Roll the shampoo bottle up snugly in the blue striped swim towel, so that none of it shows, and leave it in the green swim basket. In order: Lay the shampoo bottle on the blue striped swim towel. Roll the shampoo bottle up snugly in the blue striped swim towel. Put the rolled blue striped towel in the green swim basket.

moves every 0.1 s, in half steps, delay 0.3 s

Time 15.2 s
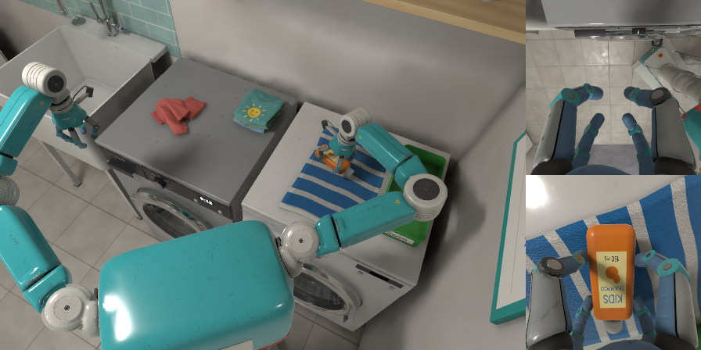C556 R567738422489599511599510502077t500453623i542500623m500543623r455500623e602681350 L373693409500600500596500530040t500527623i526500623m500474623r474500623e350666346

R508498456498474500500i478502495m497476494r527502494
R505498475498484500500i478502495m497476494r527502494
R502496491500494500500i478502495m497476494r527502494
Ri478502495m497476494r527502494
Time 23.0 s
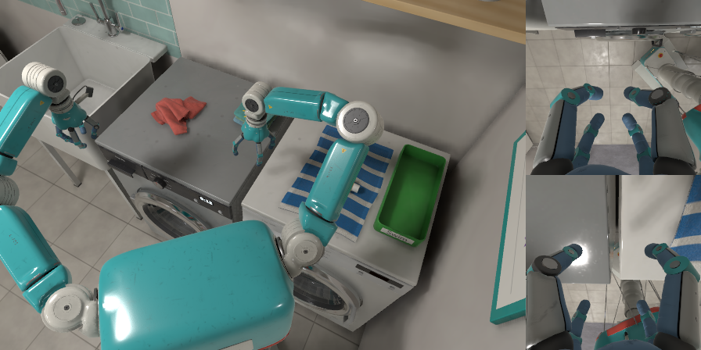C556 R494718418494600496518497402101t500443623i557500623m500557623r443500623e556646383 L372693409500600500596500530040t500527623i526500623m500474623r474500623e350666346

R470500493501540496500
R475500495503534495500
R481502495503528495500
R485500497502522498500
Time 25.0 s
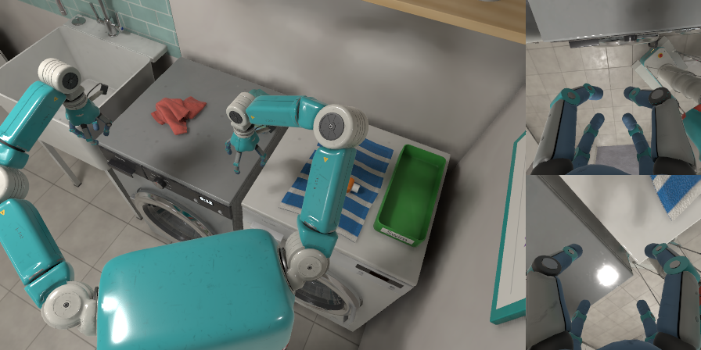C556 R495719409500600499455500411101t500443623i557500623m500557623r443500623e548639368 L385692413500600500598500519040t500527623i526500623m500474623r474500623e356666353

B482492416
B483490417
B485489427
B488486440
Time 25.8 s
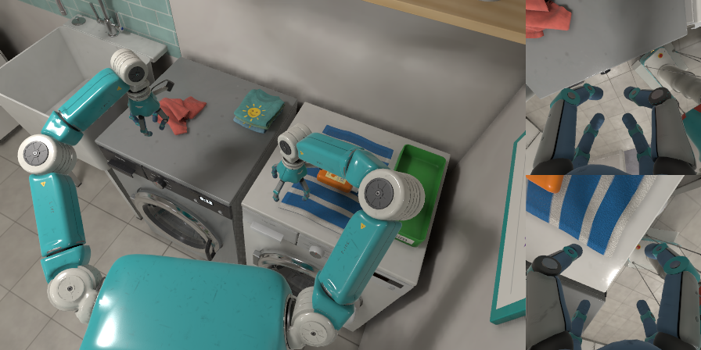C556 R526719383500600499429500429101t500443623i557500623m500557623r443500623e564639328 L424693422500600500599500487040t500527623i526500623m500474623r474500623e377666374

B510479472
B514477469
R500498502 B517476460
B520474454
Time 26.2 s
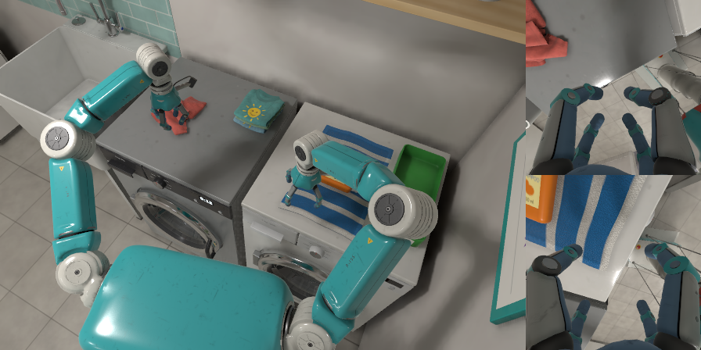C556 R537719379500600500422500438101t500443623i557500623m500557623r443500623e568639320 L440692429500600500597500476040t500527623i526500623m500474623r474500623e388666388

B521472451
L502498502 B521470450
B520468454
B517465463
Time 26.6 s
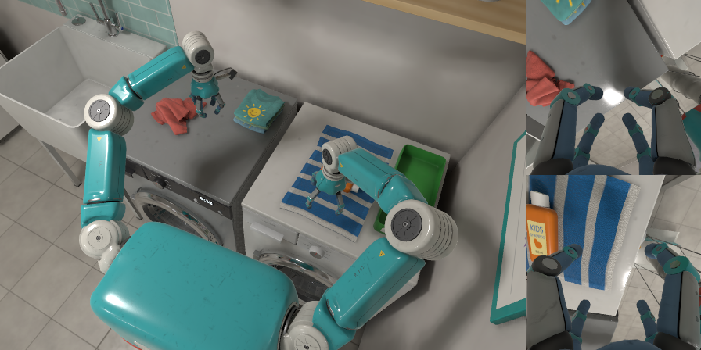C556 R555719374500600499411499454101t500443623i557500623m500557623r443500623e574639310 L469693442500600500590500457040t500527623i526500623m500474623r474500623e410666411

B514463474
B511461487
L495496497 B507459501
hold
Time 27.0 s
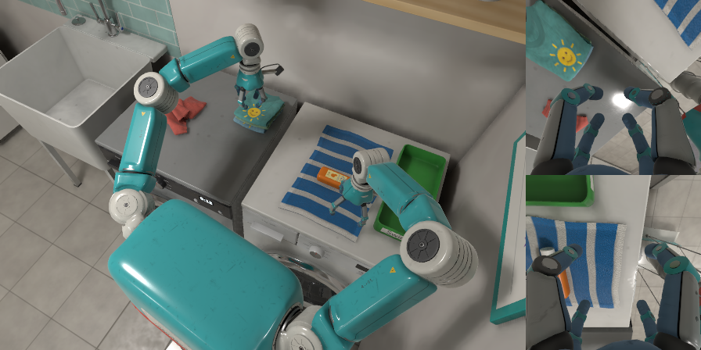C556 R570719366499600499404499471101t500443623i557500623m500557623r443500623e578639299 L499693449500600500581500442040t500527623i526500623m500474623r474500623e435666429

hold
hold
L507498495500500500500
hold
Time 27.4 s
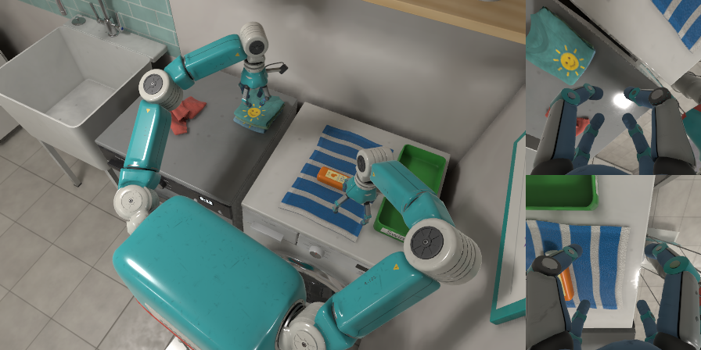C556 R568719370500600499405500468101t500443623i557500623m500557623r443500623e578639303 L493693450500600500583500445040t500527623i526500623m500474623r474500623e430666428

hold
hold
hold
R500498500
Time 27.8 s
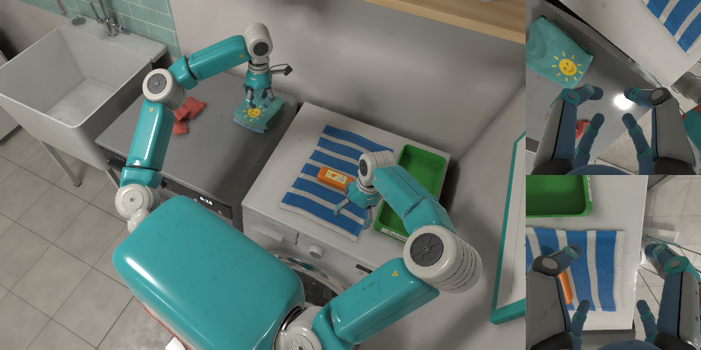C556 R571719366500600499404499472101t500443623i557500623m500557623r443500623e578639299 L499693449500600500581500442040t500527623i526500623m500474623r474500623e435666429

L498498500
R500498498t500505500i494500500m500494500r505500500 L501500494500498500500 B500500500
R499502494t500511500i488500500m500488500r511500500 L506510477500492500500e496494499
R502506487i488500500m500488500r511500500e515510495 L518524452500486500500e497492496
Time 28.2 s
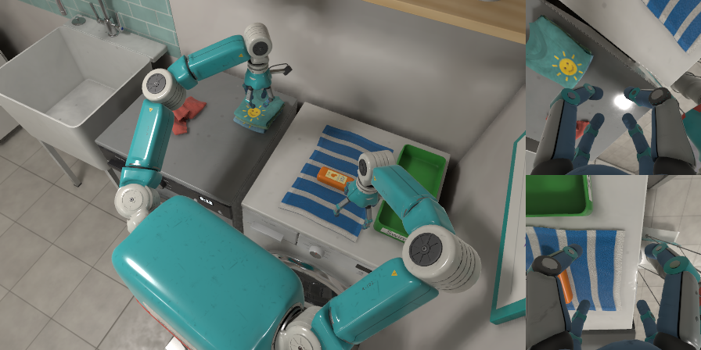C556 R571719367500600499404499472101t500443623i557500623m500557623r443500623e578639299 L499693449500600500581500442040t500527623i526500623m500474623r474500623e435666429

R500516502500498500500t500507500i488500500m500488500r511500500e517516503 L517538450500474500500e490496500
R499520506t500504500i488500500m500488500r511500500e516518507 L518554442500470500500
R499516494t500504500i488500500m500488500r512500500e515516503 L523548425500470500500
R504516487t500506500i488500500m500488500r512500500e520516496 L530546421500470500500
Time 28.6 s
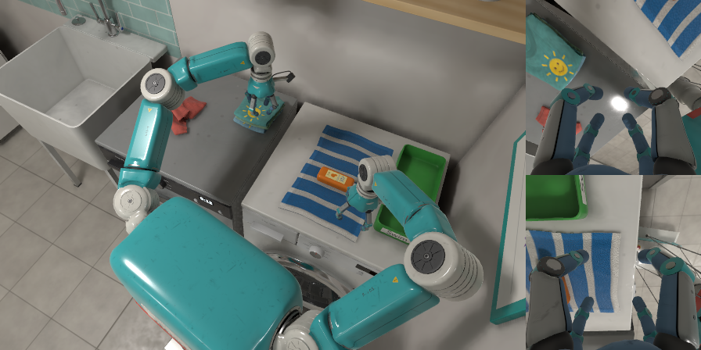C556 R571722365499600499404499472078t500454623i545500623m500545623r454500623e579641298 L502699441500600500587500451040t500527623i526500623m500474623r474500623e434665429

R508524490t500511500i489500500m500489500r512500500e522518496 L536552428500470500500
R506528491500502500500t500512500i495500500m500494500r506500500e516516497 L536554428500470498500
R502526489t500512500i496500500m500496500r505500500e512514500 L531550427500470498500
R502524489t500503499i493500498m500493498r507500498e516516501 L527548426500470500500
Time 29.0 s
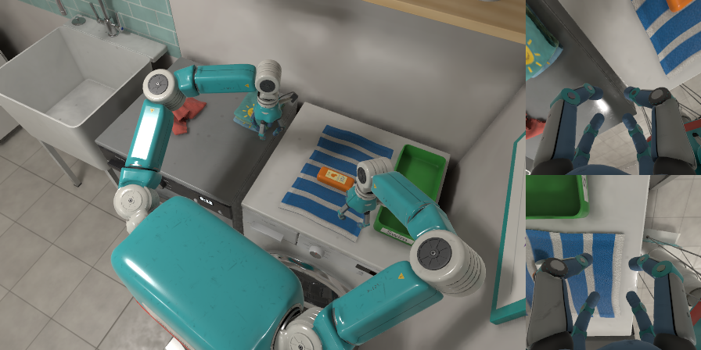C556 R572726365500600499404500471056t500461623i531500623m500531623r468500624e584645299 L508710426500600500596500472040t500527623i526500623m500474623r474500623e437666429

R505524493t500499500i499500500m500499500r502500500e518520501 L529550427500468500500e542518494
R505524493t500503499i496500499m500496499r505500499e516518499 L531552427500468500500
R503520493t500511497i489500496m500489496r512500496 L529552427500470500500
R503516493t500500501i501500500m500502500r499500500 L527548428500470498500
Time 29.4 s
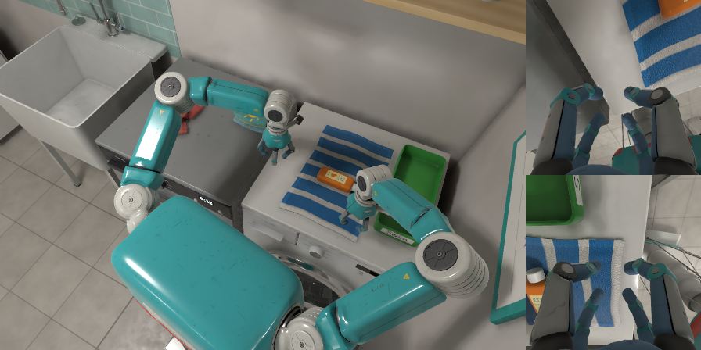C556 R573732363500600500404500472042t500470623i525500622m500525623r474500623e587648299 L515722411500600500600500495040t500527623i526500623m500474623r474500623e445669428

R503516493t500499501 L527548428498470498500
R501514496m500507502 L525546436498472500500
R501510496i503500501 L519534450500478500500
R501506496 L512520467500486500500
